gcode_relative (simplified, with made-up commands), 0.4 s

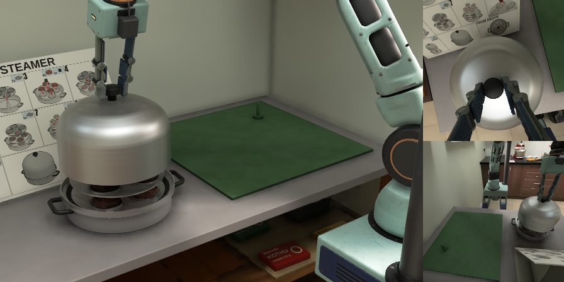R 512 333 273, 26 1 -97, 1 -100 -1, 35. Base. Camera -507 824 636, 75 -54 -40, -58 -81 0

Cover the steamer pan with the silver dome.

G91 G1 X-0.8 Y-0.3 Z-44.2 A0.0 B0.0 C0.0 S24.3
